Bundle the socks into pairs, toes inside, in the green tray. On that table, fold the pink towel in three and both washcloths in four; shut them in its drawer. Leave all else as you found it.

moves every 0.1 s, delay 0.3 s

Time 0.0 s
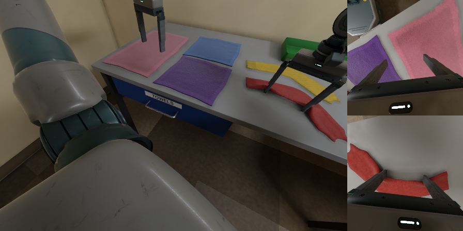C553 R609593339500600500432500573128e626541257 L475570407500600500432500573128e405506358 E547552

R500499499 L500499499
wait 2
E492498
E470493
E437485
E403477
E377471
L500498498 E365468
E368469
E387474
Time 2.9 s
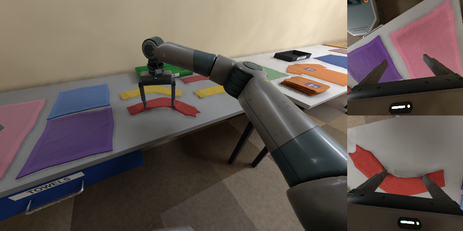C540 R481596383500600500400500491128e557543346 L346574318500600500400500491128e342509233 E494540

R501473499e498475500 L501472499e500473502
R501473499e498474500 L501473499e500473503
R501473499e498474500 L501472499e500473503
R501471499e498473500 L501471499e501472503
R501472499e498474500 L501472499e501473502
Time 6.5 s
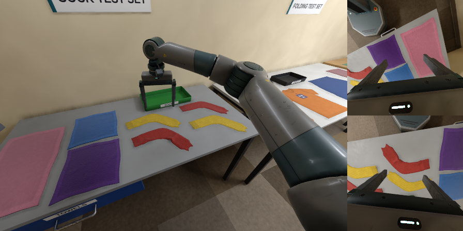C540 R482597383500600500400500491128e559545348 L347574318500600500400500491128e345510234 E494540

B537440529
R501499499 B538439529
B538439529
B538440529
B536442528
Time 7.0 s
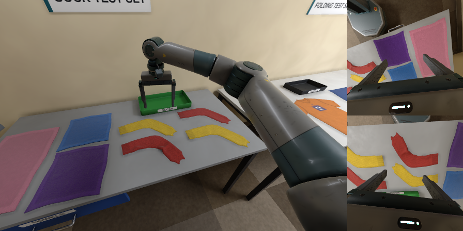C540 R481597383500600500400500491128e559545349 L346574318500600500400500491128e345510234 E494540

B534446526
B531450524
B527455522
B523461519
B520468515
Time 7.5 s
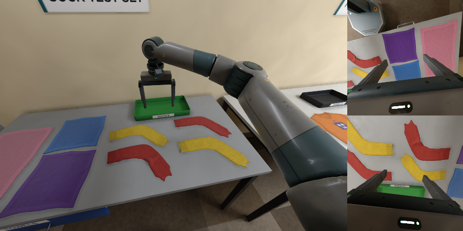C540 R481597383500600500400500491128e557545348 L346574318500600500400500491128e344510233 E494540

B516475512
B511483509
B505491505
hold
hold
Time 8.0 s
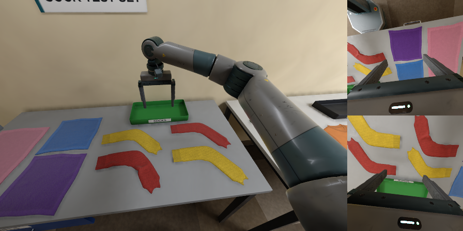C540 R481597383500600500400500491128e556545346 L346574318500600500400500491128e342510232 E494540

hold
hold
hold
hold
hold
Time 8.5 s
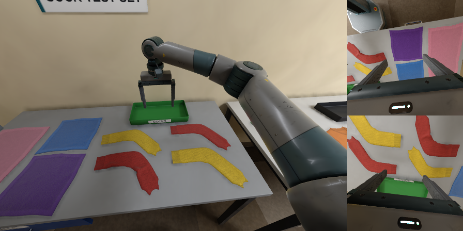C540 R481597383500600500400500491128e557545346 L346574318500600500400500491128e342510233 E494540

hold
hold
hold
hold
E501502
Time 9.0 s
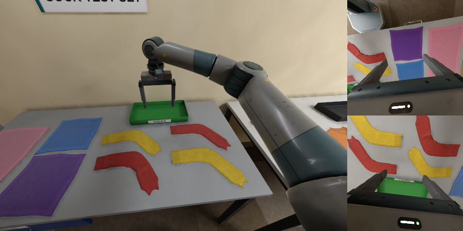C540 R481597383500600500400500491128e557545346 L346574318500600500400500491128e342510233 E494540

E508516
E517536
E524549
E521543
hold
hold
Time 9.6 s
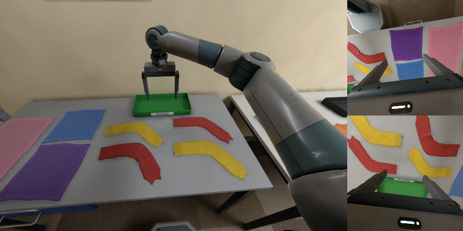C547 R489595385500600500400500496128e563543344 L351572327500600500400500496128e342508242 E497546

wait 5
L501499498
L499500498500499500500
L497501497
L494503496501497499500
L492505494501496498500
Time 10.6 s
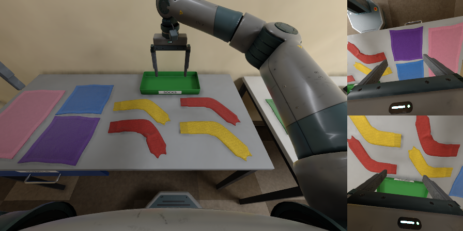C552 R496593386500600500400500501128e568541342 L356570335500600500400500501128e343506250 E500552

L489508493501495498500e494511493
L486511492501494497500e494512493
L485514491501493497500e493515491
L484517490501492496500e492519490
L484520490501491496500
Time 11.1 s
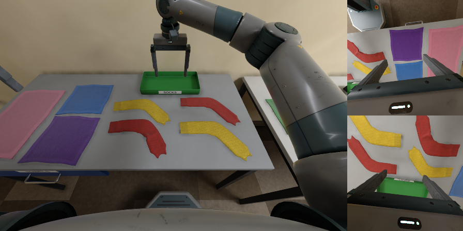C552 R496593386500600500400500501128e568541342 L352573333503600501400503496128e341511247 E500552

L484523490501490495500
L485528491501490495500
L487532492500491494500
L490535494500491494500
L493538496500491493500e492536498
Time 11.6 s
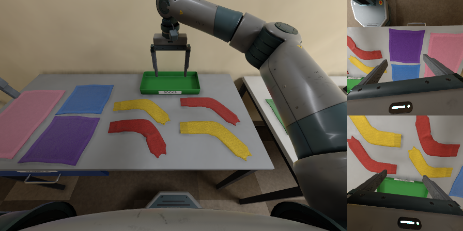C552 R497593386500600500400500501128e568541342 L345581330509600503402509483128e336522242 E500552

L497541499499491493500e492543503
L502544502499492492500e493546506
L507546505498493493500e494550511
L512547509498495493500e497550514
L518546514498496493500e499552519
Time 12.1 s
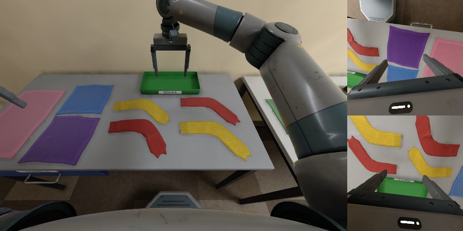C552 R497593386500600500400500501128e568541342 L341597329519598505407519470128e333537241 E500552

L524545518498497494500e501550525
L529543522498498494500e504549530
L534540527498499495500e506542535
L538537530497500496500e509538539
L542533533497501497500e512535544
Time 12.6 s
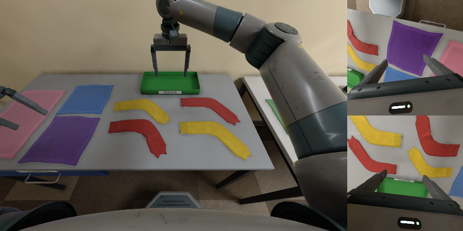C552 R497593386500600500400500501128e568541342 L347618334529596503411528463128e333557248 E500552

L545528536498503498500e515531549
L546524537498504500500e517524549
L546519537499505501500e518517550
L546514537499505503500e520512551
L545509537500505504500e521507550
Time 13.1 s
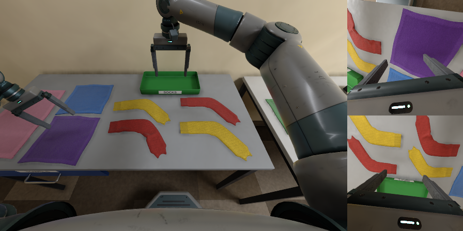C552 R497593386500600500400500501128e568541342 L363633348534594499413531463128e338570265 E500552

L544504537500505505500e523503551
L542500536500505506500e524498549
L539496535501506507500e525494548
L537493533501506507500e525490544
L533491531502506508500e525487542
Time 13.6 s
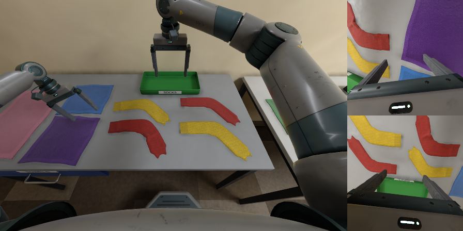C552 R497593386500600500400500501128e568541342 L382638364530595494409527469128e346573286 E500552

L530489529502505508500e525486539
L527487527503504509500e524483536
L524485525503504509500e523482532
L520485523503503508500e522482529
L517484520503503508500e520482525
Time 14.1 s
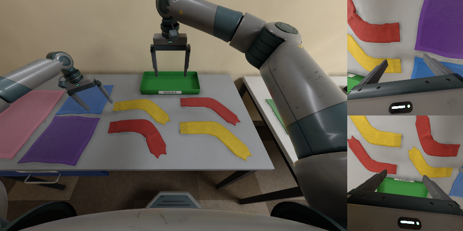C552 R496593386500600500400500501128e568541341 L396636377518598494404517477128e356567302 E500552

L514485518503503507500e518484521
L513486515503503507500e517485519
L510487513503502506500e515488516
L508489510502501505500e513490513
L506491507502501504500e510492510
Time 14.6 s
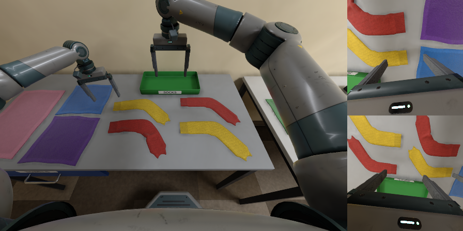C552 R496593386500600500400500501128e568541341 L404630387507600497402506482128e363559312 E500552

L505493505e509495509
Le506497506
hold
hold
hold
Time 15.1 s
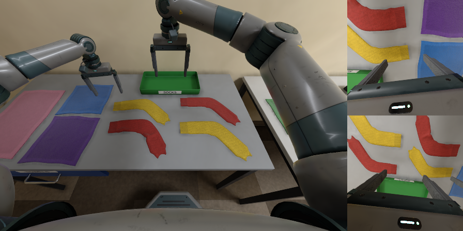C552 R496593386500600500400500501128e568541341 L407626391500600500401500484128e367556315 E500552

hold
hold
hold
L502497498
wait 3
R498512493500505500491 L501504499500500500491
R495526488500511500482 L501509499500500500482
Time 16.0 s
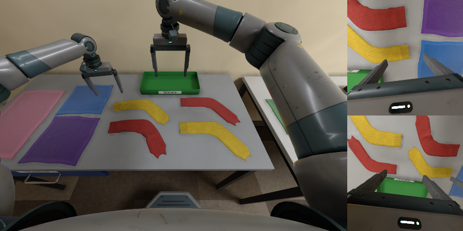C552 R496593386500600500400500501128e568541341 L407626391500600500401500484128e367555315 E500552

R493538483500515500500 L501514499
R493540483500516500490 L501515499500500501490
R493540482500517500500 L501516498
R492539482500517501491 L501515498500500500491
R492540482500517501500 L501515499
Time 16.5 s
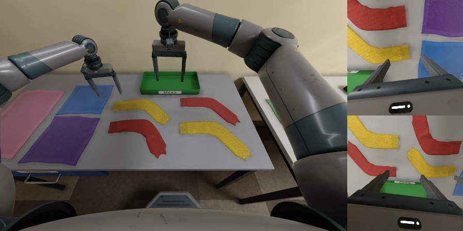C552 R494602382500600500401500513100e569547342 L407629391501600500401501484100e367557315 E500552

R492540483500516501491 L501515499500500500491
R493540483500516500500 L501515499
R493540483500516500491 L501515499500500500491
R492539482500517500500 L501515499
R492539482500517500491 L501515499501500500491
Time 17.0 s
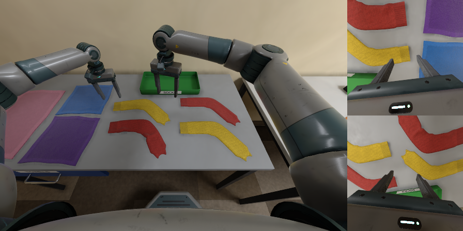C552 R491619375500600500407500537082e569558342 L407637391500600500401500484082e368561316 E500552

R492540482500517500500 L501515499
R492540483501516500491 L500515499501500501491
R492540482501516501500 L500516498
R493537483500515501500 L501514499500500500500
R496526488500511501500 L501509499
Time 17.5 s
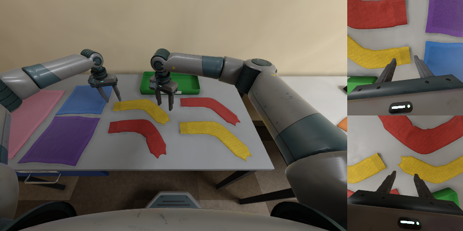C552 R487636368500600500419501559055e567568341 L407643391500600500401500484055e368564315 E500552

R498513493 L501504499
hold
hold
hold
hold
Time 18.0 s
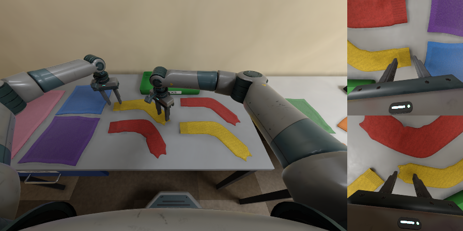C552 R485649364500600500430500571055e566575340 L407648391500600500401500484055e368567315 E500552

hold
hold
R502498499
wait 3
R501503499 L501503499e504500504
R501508499 L501508499
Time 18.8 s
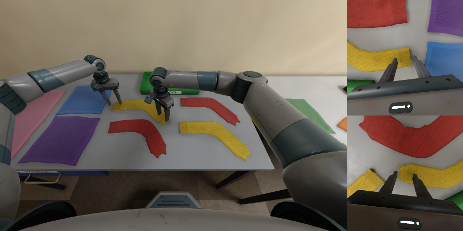C552 R485648363500600500430500571055e567575340 L407648391500600500401500484055e368567315 E500552

R501512498 L501511499
R501512499 L501511499
R501510499 L501509499
R501507499 L501508499
R501506499 L501506499
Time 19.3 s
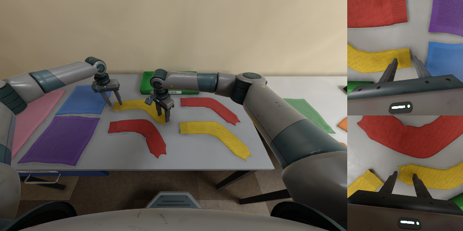C552 R485652363500600500430500571055e566577339 L407652391500600500401500484055e369567316 E500552

R501505499 L501505499
R501504499 L501503499
R501503499 L501502499
hold
hold
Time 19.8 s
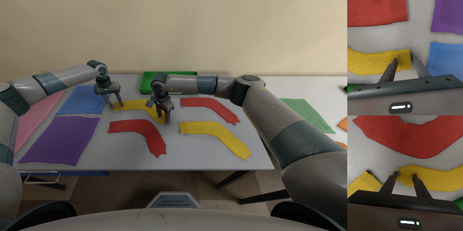C552 R485655363500600500430500571055e566579339 L407655391500600500401500484055e369569316 E500552

hold
R498500501500500500490 L503500500500500500493
R497500503500500500490 L506500500500500500486
R495500504500500500494 L508500500
R495500505500500500490 L508500500500500501490
R495500504500500500493 L508500500500500501490
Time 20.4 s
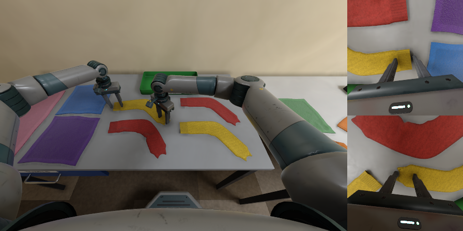C552 R484655364500600500430499571045e566579339 L407655391501600500401501484041e370569316 E500552

R496500504500500500490 L507500500500500501494
R497500503 L506500500500500500500
R498500503500500500492 L506500500500500500492
R498500502 L505500499
R498500501 L504500499
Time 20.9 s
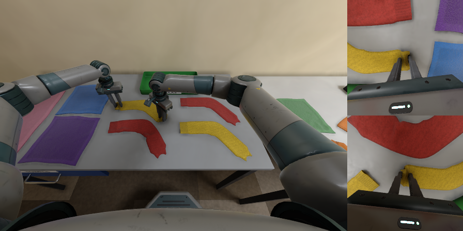C552 R482655366500600500430500571025e563579339 L410655392500600500401500484025e371570318 E500552

R499500501 L503500499
hold
hold
R500500499500500500494 L501500499500500500494
L502500499
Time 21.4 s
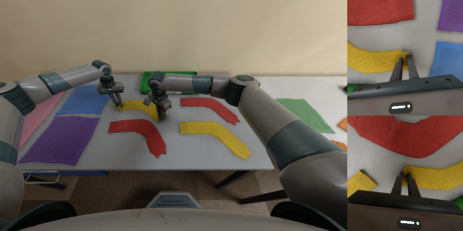C552 R481655367500600500430500571017e562579339 L412655392500600500401500484017e372570318 E500552

R500500500
hold
R501500499500500500495 L501500499500500500495
R501500499500501500495 L501500499500500500495
R501500499
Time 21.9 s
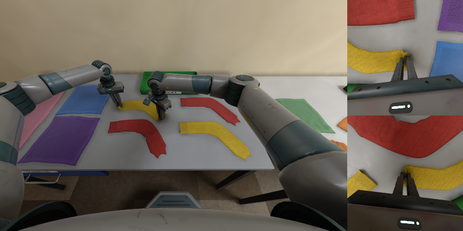C552 R481655367500600500430500571011e561578339 L412655392500600500401500484011e372570318 E500552

hold
hold
R501500499500500500490
hold
hold
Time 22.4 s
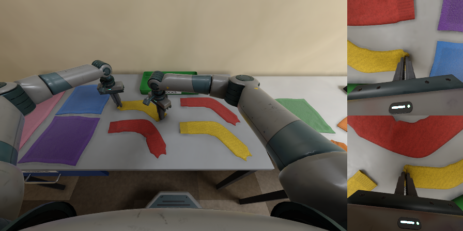C552 R481655367500600500430500572005e562579339 L412655392500600500401500484005e372570318 E500552

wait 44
R504486499 L504485499
R508471499 L508471499
R511458499 L512458500e502481505
R514455498 L514454499e503478506
R515457498500501500500 L515456499500501500500e505480507
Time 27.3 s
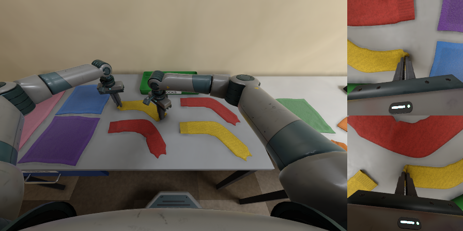C552 R482652367500600500430500571004e563577339 L413652391500600500401500484005e372568318 E500552

R515459498 L516459499e506481507
R516463498 L517463500
R517467498 L517467499
R519474498 L519474499
R520481498500501499500 L520480499500501501500
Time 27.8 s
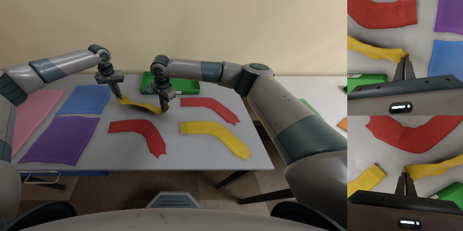C552 R488634367499600500431499572004e569567341 L419634392500600500401500485005e372559320 E500552

R521488497 L521488499
R522492497500502500500 L522492498
R523495496 L524495498500501500500
R524496495499502500500 L525495497
R525497494 L527496496500502500500
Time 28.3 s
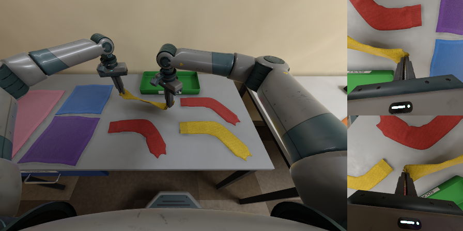C552 R496626366500600501431499573004e577562340 L427627392500600500401500486005e376556323 E500552

R526497493499502499500 L528496495
R528497492 L528496494500502500500
R529497491500502500500 L530496494e516498510
R531497491500502500500 L531497493500502500500e518499511
R532497490500502500500e530503490 L533497492e518498510
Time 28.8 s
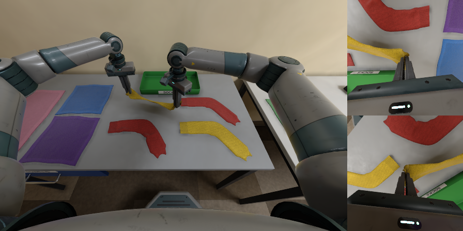C552 R506625364500600500433500574004e587562338 L437625390500600500401500488005e381556326 E500552

R533497489e530503489 L534497491
R534498487499502500500 L535497491500501500500
R535497487 L537496491
R537497486500502500500 L538497489500502499500
R538498486 L539498488
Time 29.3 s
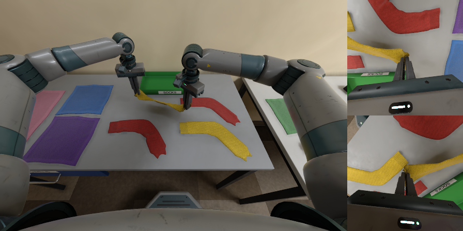C552 R519624360500600500435500576004e600562334 L451625387500600500400500490005e388555330 E500552

R539498485500502499500 L540498488500502500500
R539498484 L541497488
R541498483499502499500 L543497487500502500500
R542498483499502500500 L543498487e531500512
R543498482 L545498486e531497511
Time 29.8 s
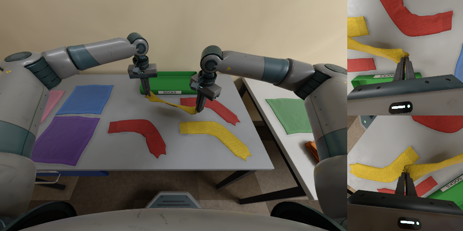C552 R535624354500600500437500577004e615562326 L467624383500600500400500493005e397556335 E500552

R544498481500502500500 L546498485500501500500e534499511
R545499480 L547498485500502500500e537501511
R547499480500502499500 L548499484e538501510
R548499480 L549499484
R549498479499502500500 L550499483500501499500
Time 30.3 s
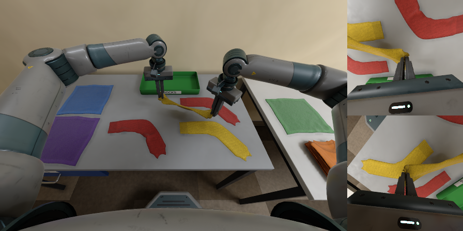C552 R553624347500600500438500579004e631561313 L486623377500600500400500495005e410555340 E500552

R549498478499502500500e536493456 L551498483
R551498478500502500500 L552498482500502499500
R552499477500502499500 L554499482
R553499477500502499500 L555499481500502500500
R551499477 L553499482
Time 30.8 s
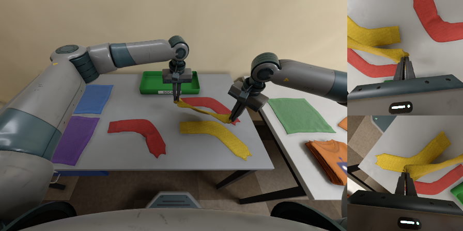C552 R574623338499600500440500580004e647559295 L508623371500600500400500496005e427555343 E500552

R536498484 L537499487
R518499490 L519499492
hold
hold
L498499500
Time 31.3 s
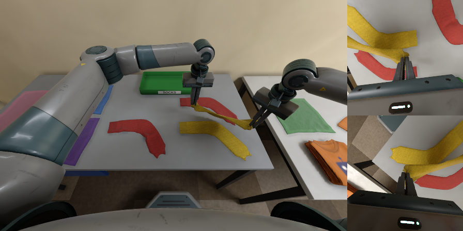C552 R591623331499600500441500581004e656557277 L526623365499600499400499498005e443556344 E500552

R500499499500501500500
hold
hold
L498499499
L497499499
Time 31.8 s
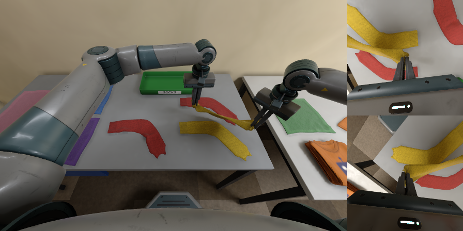C552 R592623330500600500442500581004e657558276 L527623365500600499400500498005e444556343 E500552

hold
hold
hold
R497505495 L497506495
R495512491 L495513491
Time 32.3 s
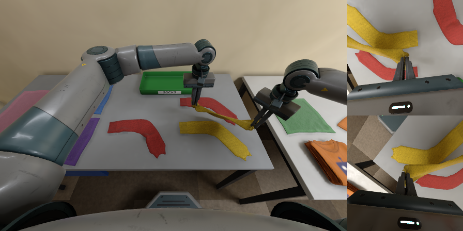C552 R592623330500600500442500581004e657558276 L526623365500600500400500498005e443556343 E500552

R494518488 L493519488
R493519488 L493520488e492510499
R493520487 L493520487
R493519487 L493519487
R493519486 L493519486
R492518486 L492519486
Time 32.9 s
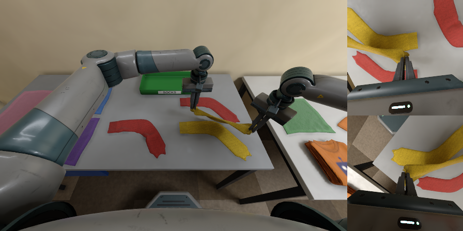C552 R590630327500600500442500581004e657560275 L524630361500600500400500498005e441560343 E500552

R492518485 L492518485
R491518486 L491518486
R492517486 L492517486
R493517488 L493517487
R494516489 L495516489
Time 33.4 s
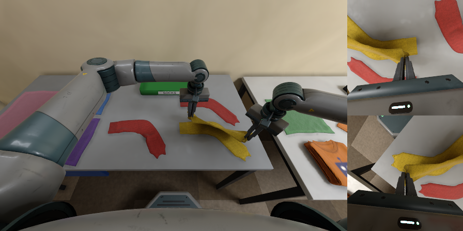C552 R587639322500600500442500581004e657564274 L522639356500600500400500498005e437566343 E500552

R495515491 L495516491
R496515492 L496515492
R496514493 L496514493
R497514494 L496514494
R497513494 L496514494
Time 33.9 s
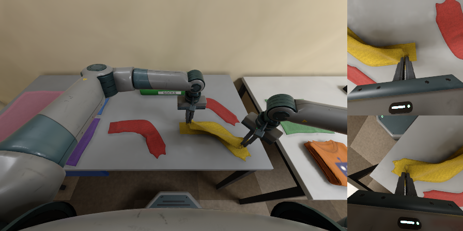C552 R585647317500600500442500581004e657567274 L519646351500600500400500498005e435571342 E500552

R498513496 L497513496
R498512497 L498512497e501505500
R498508498e500503502 L499508498
hold
hold
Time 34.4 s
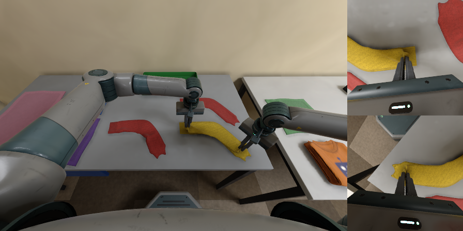C552 R584653315500600500442500581004e656570274 L518653349500600500400500498005e434574341 E500552

hold
hold
hold
R499499499500500500500
hold
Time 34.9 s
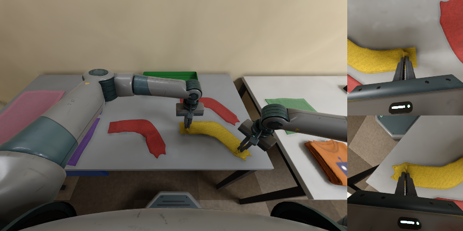C552 R584654315500600500442500581004e656569275 L518653349500600500400500498005e434573342 E500552

L498499500
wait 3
R502499496500500500511 L495499499501500500511
R504499493500500500526 L491499499501500500526
R506499490 L488499498
R506499490500500500515 L487499498500500500515
R505499491 L488500498
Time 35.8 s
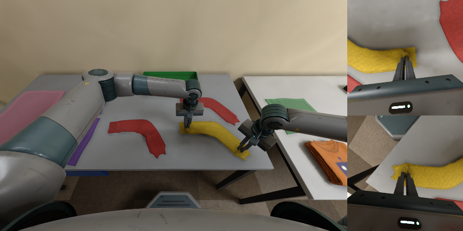C552 R584654315500600500442500581029e657569274 L517653349500600500400500498023e433573341 E500552

R503499493500500500515 L490500499500500500515
R502498494 L493499499
R501498496 L495498499
R501498497 L497495499
L498491499
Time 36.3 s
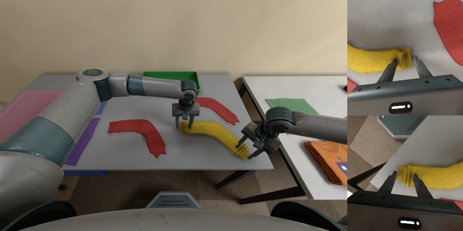C552 R586654311500600500442500581060e658568270 L513654349500600500400500498061e429573341 E500552

R500498499 L499484499
R499497499 L499477499
R499496499 L499471499
L499469499
R499497499 L499476499
